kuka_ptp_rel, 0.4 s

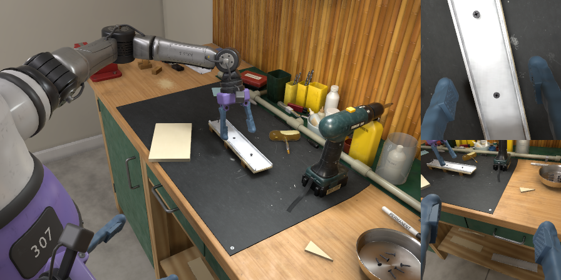R joints 19 8 -10 139 -119 86 4, 389 -47 1097, 37 88 -30, 83 -46 -31, 100. L joints -41 83 37 92 -79 73 -54, 409 566 929, 22 -25 -94, -75 -66 0, 78. Torso joints 245. Camera 571 -353 1513, -22 81 -55, 97 26 0

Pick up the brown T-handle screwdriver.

L: PTP_REL {A1 -1.40, A2 1.86, A3 -5.48, A4 -1.46, A5 2.19, A6 -6.65, A7 -2.07}
